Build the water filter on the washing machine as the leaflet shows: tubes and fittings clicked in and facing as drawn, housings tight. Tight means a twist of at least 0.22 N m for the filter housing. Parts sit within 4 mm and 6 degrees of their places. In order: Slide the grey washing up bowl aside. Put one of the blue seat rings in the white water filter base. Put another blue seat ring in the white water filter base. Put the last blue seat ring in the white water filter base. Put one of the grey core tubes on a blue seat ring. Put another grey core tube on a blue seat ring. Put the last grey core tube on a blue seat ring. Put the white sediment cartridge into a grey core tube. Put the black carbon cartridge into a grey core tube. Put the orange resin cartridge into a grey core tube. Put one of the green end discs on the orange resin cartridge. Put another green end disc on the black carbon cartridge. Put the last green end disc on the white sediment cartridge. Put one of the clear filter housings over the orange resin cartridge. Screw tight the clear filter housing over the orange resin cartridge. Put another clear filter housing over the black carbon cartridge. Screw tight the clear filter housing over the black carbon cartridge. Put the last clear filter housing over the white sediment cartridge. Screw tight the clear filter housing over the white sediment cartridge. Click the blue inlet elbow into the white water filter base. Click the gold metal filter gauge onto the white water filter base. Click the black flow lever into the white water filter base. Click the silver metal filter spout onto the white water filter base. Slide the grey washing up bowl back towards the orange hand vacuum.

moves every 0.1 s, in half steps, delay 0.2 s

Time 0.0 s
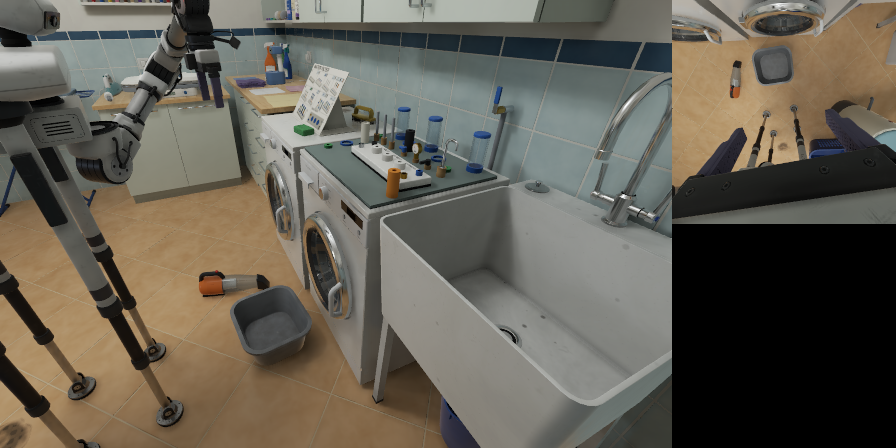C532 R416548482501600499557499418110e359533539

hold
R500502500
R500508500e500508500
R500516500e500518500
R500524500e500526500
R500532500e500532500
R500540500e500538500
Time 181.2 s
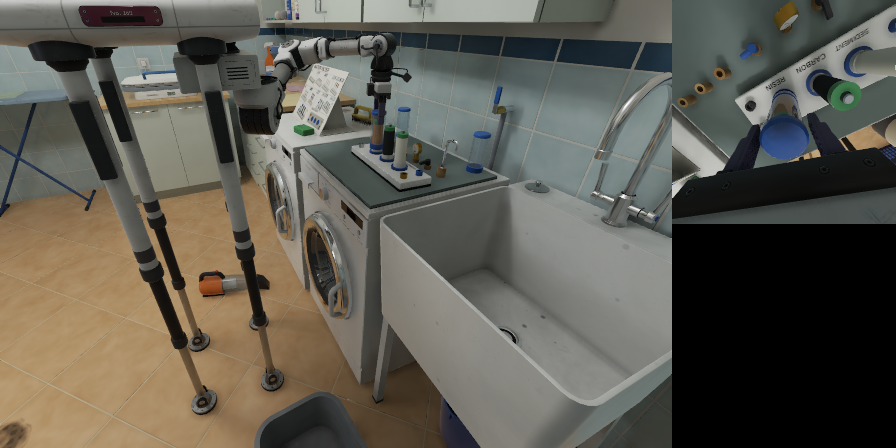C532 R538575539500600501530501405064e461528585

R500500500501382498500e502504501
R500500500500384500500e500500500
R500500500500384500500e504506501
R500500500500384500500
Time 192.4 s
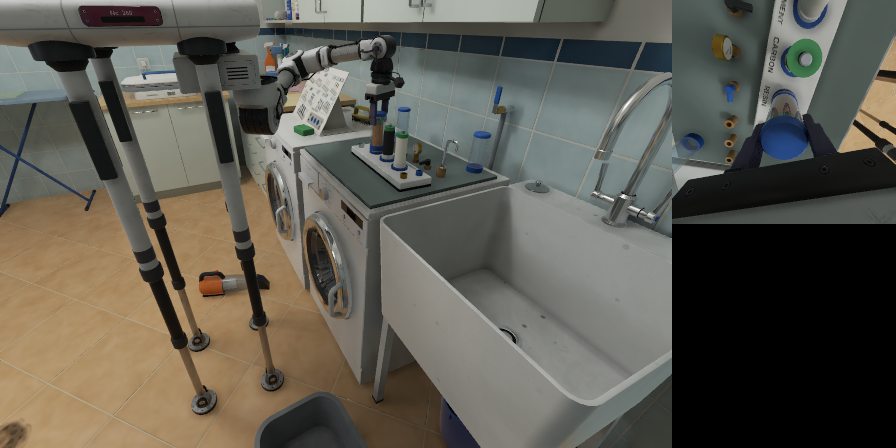C532 R538577539501600501420501441052e463536587

R498500499496606505500e504502500
R498500499498608506500e503492497
R499500502500608504500e507500498
R499500502500608504500e507500498
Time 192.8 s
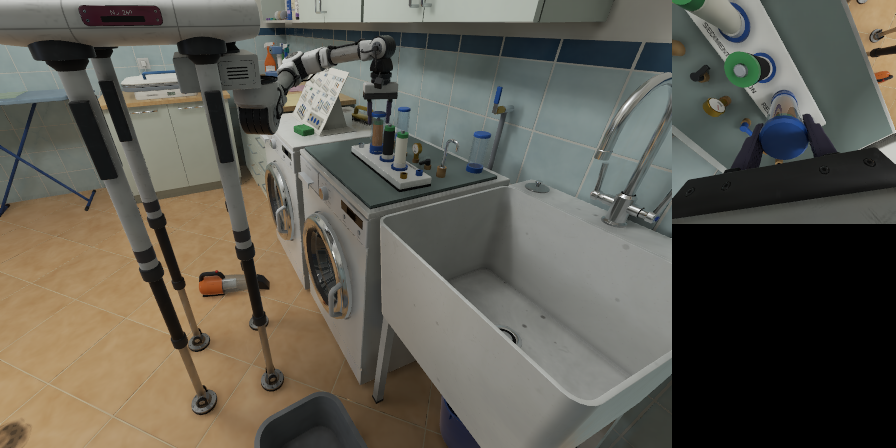C532 R538577539501600499402501517052e463537587

R499502502500608504500e505498498
R499502502501606503500e504490495
R499502502501606503500e503494497
R500502500502608501500e510514502
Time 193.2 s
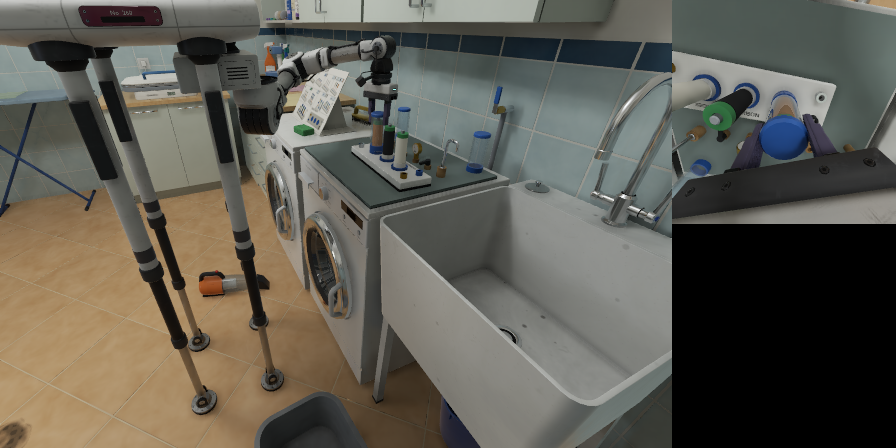C532 R538577539500600499445501583052e463537587

R500502500502608501500e508510501
R500502500500590500500e501494498
R500500500500550500500
hold
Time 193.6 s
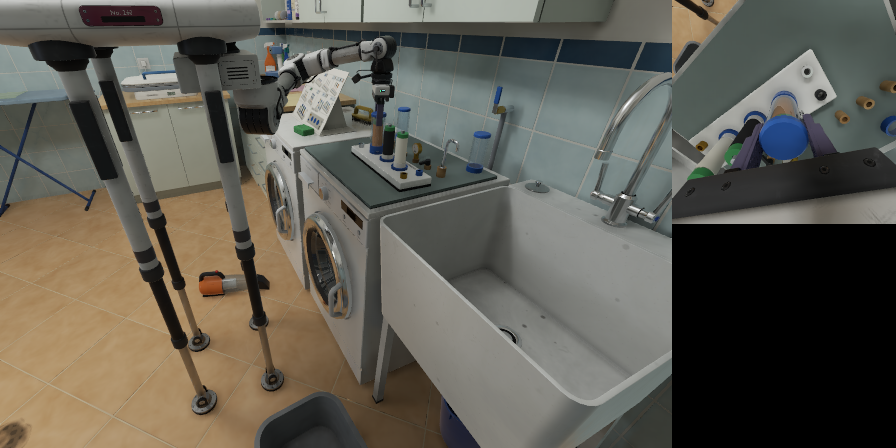C532 R538577539499600500517501599052e464538587

hold
R500500500500500500513
hold
hold
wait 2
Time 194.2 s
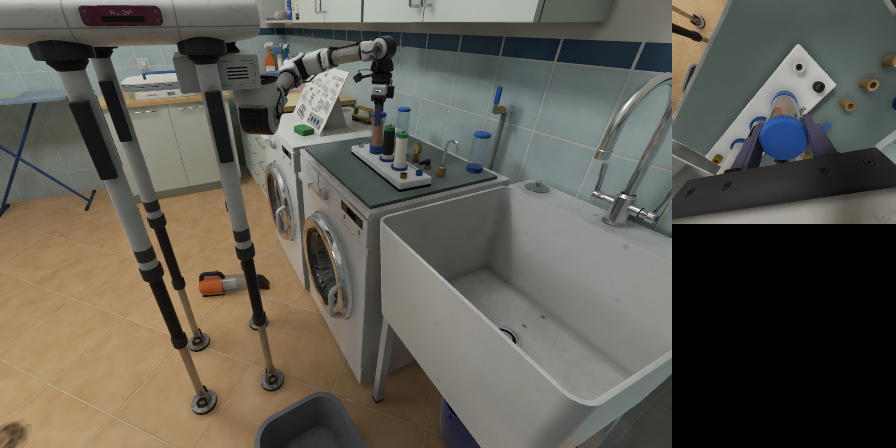C532 R538577539499600500524500597052e464538588

hold
R500500500500498500500
R500500500500480500500
R500500500502456501500e493478495
